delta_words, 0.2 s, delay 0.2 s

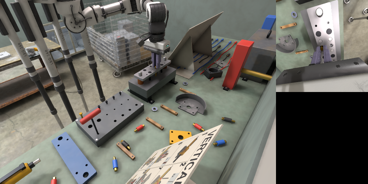R 69 357 653, 1 100 1, -73 1 68, 11. Base. Camera 1343, -3 62 78, 100 5 0

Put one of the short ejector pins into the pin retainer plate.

R down 6 tipaway 0 close 3 B500500500
